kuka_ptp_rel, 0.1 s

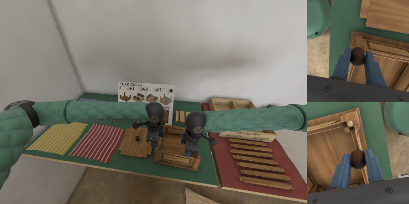R joints 79 62 -100 139 71 -82 8, 489 -232 136, 0 0 -100, -94 34 0, 25. L joints 78 25 -93 122 76 -89 -12, 546 -68 160, 0 0 -100, 94 -33 0, 25. Torso joints 748. Camera 149 -14 721, 79 -10 -60, -13 -99 0

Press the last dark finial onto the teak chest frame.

R: PTP_REL {A1 -0.31, A2 -0.18, A3 -0.15, A4 -0.16, A5 -0.42, A6 0.16, A7 0.10}
R: GRIP(0.4)
L: PTP_REL {A1 -0.32, A2 -0.46, A3 -0.24, A4 -0.34, A5 -0.42, A6 0.15, A7 0.18}
L: GRIP(0.0)
